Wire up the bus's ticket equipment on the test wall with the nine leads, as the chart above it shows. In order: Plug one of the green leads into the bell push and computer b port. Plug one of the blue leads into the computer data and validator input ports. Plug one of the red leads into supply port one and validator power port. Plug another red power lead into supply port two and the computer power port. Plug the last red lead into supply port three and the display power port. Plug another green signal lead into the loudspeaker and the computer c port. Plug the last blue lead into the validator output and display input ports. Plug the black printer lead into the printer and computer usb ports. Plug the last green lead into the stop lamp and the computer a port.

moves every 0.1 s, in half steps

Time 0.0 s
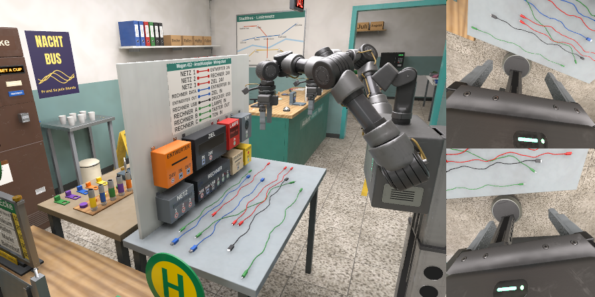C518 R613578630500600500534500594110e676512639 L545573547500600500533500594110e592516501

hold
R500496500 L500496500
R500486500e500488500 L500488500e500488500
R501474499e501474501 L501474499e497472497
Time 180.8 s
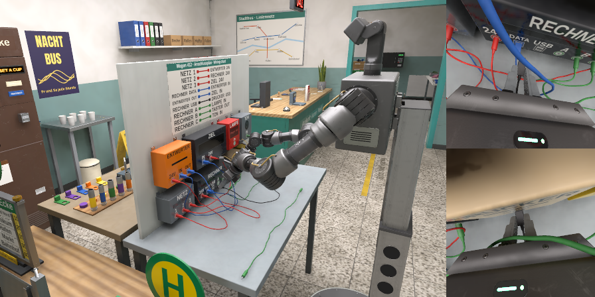C518 R525676686462590520548501588015e618611648 L495667603447580529548500588015e544612515

hold
hold
hold
R504498498
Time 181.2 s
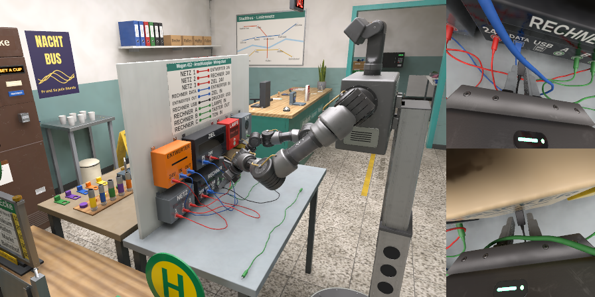C518 R525675685462590520548501588027e618611648 L495667603447580529548500588015e544612515

R514482494 L499504507
R527468484 L498508514
R548468476 L500512521
R566476471501500499500 L500514524
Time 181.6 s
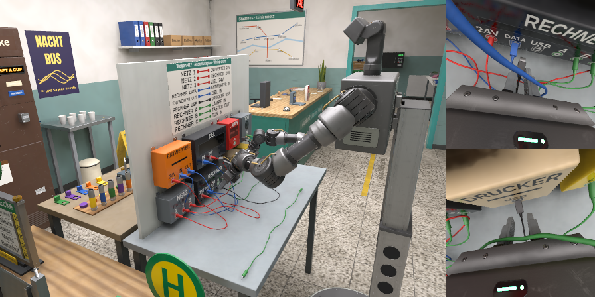C518 R533669682462590521548500588027e625619646 L495669606447580529548500588015e544611518

R582484466 L501514525
R590492460500500500500 L500514524
R594496458 L500514524
R594496458 L497514524
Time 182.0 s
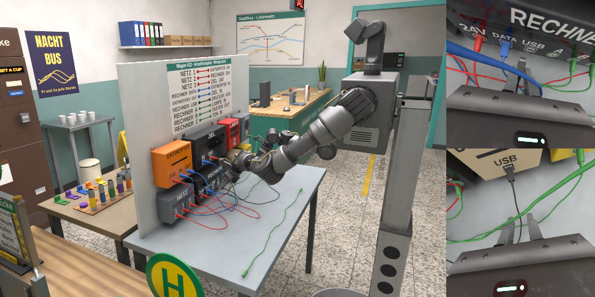C518 R549667674462590521548500588027e642631638 L495672611447580529548500588015e545610524

R596496459 L497512521501500501500
R593498460 L498510517
R582498466500510500500 L496506513
R564498474500520500500 L495504509
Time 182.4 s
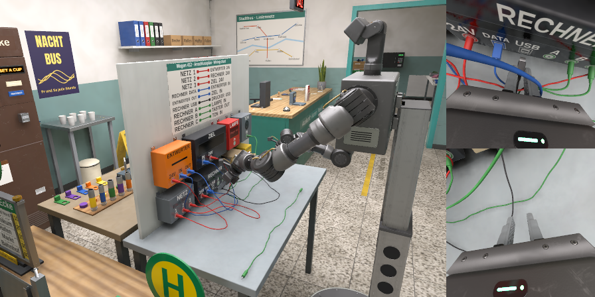C518 R570666666462590523552500585027e658638629 L494674615447579529548500588015e546610528

R539500487499528499500 L493502507
R514502496499532499500 L490502508
R503502503499530499500 L490502508
R503502503500524500500 L492502506
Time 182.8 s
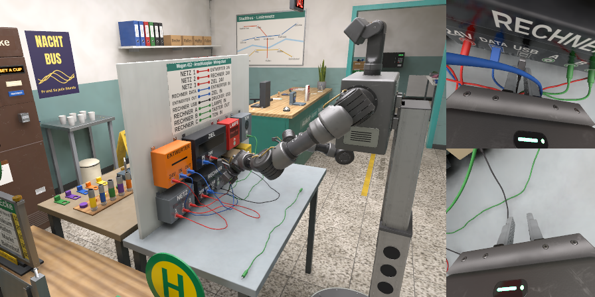C518 R573666665468590530569500572027e665637638 L492675617447580529548500588015e546608531

R501500501500512500500
R501500499500504500500 L500500500
hold
hold
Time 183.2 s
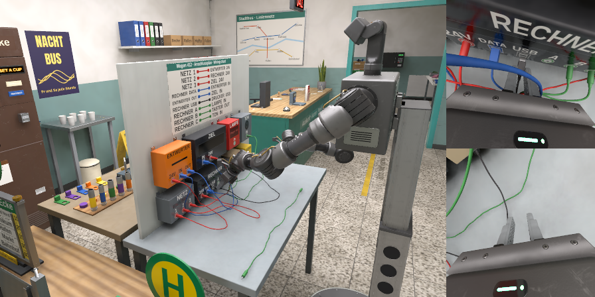C518 R573666665470590531572500570027e665637641 L492675617447579529548500588015e547608532

hold
hold
hold
R497498500
hold
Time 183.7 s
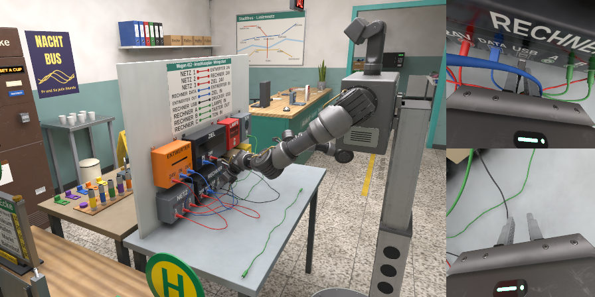C518 R573666665469590531572500570027e665637641 L492675617447579529548500588015e547608532

hold
hold
L496500502
L488500505
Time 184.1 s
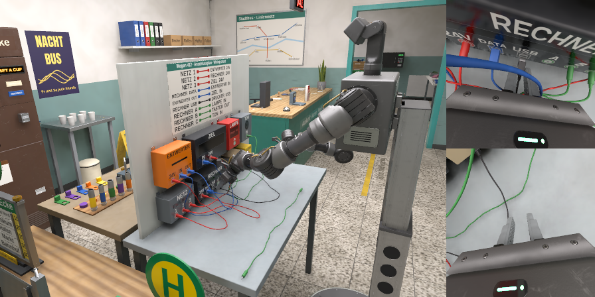C518 R573666665469590531572500570027e664637641 L491675617447580529548500588015e547608532

L481498510
L479498511
R500502500 L478500513
L478500513
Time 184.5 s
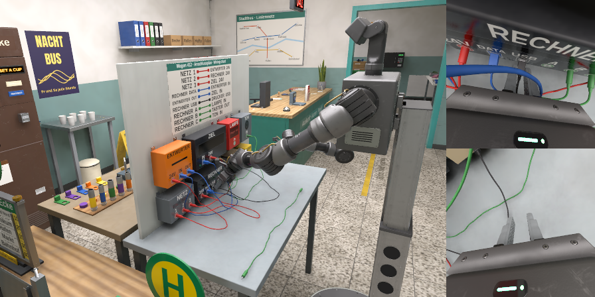C518 R574666664469590531572500570027e664637641 L489675618448580529548500588015e547606536

L479500511
L479500511
L479500511
hold
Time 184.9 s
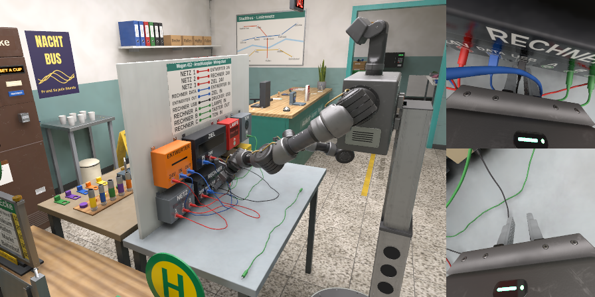C518 R574666664469590532572500570027e665637641 L489675618448580528548500587015e547605537

hold
hold
hold
L490500505
L500498500
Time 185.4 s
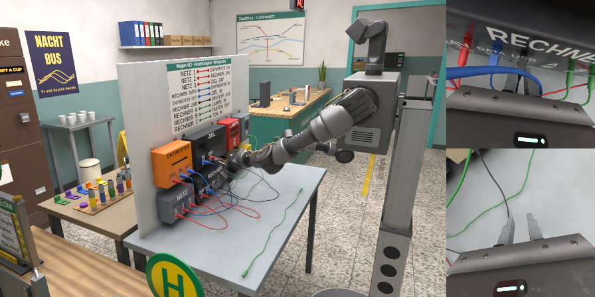C518 R574666664469590531572500570027e664637641 L489675618448580529548500587015e547606537

L503498500
L503498500
hold
hold
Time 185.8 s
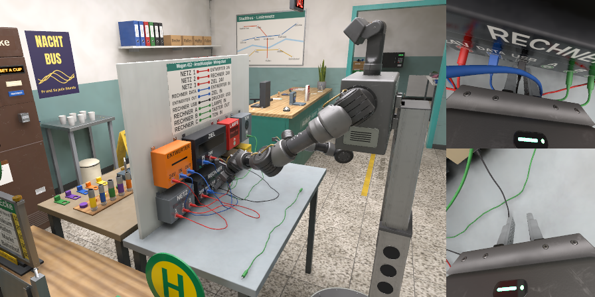C518 R573666665469590531572500570027e664637641 L489675618447580529548500588015e547607535

hold
hold
hold
L503498500500500500512
